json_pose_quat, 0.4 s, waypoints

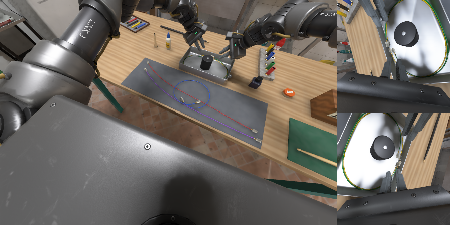R 741 -33 79, 34 44 -83, 73 43 53, 14. L 757 89 79, 26 -49 -83, -63 56 -53, 14. Base. Camera 108 24 486, 42 17 -89, 38 -92 0
{"right": {"position": [0.741, -0.033, 0.079], "rotation": [0.050, 0.450, 0.844, 0.288], "gripper": 0.014}, "left": {"position": [0.757, 0.089, 0.079], "rotation": [0.026, -0.367, 0.883, -0.290], "gripper": 0.014}, "base": [0.000, 0.000, 0.000]}

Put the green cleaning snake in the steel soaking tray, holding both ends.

{"right": {"position": [0.726, -0.042, 0.093], "rotation": [0.049, 0.544, 0.786, 0.288], "gripper": 0.018}, "left": {"position": [0.750, 0.096, 0.087], "rotation": [0.020, -0.412, 0.864, -0.288], "gripper": 0.017}}
